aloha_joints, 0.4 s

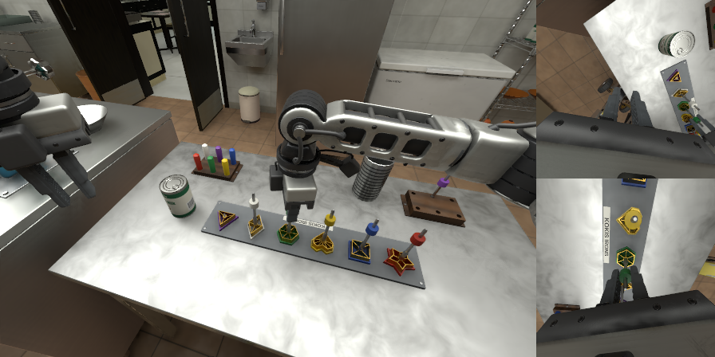R joints 82 21 -84 101 -97 94 -16, 403 -29 100, 0 1 -100, -99 -11 0, 18. L joints 131 73 -109 127 111 -99 90, 315 285 233, 0 0 -100, 59 -81 0, 20. Torso joints 256. Base. Head 3 43. Camera 123 4 451, 73 4 -68, 5 -100 0
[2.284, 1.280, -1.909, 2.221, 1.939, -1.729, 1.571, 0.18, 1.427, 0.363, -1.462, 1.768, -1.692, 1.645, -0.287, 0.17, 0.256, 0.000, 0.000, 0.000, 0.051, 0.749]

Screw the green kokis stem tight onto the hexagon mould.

[2.284, 1.281, -1.909, 2.221, 1.939, -1.729, 1.570, 0.18, 1.398, 0.352, -1.430, 1.763, -1.718, 1.680, 0.623, 0.09, 0.256, 0.000, 0.000, 0.000, 0.051, 0.749]
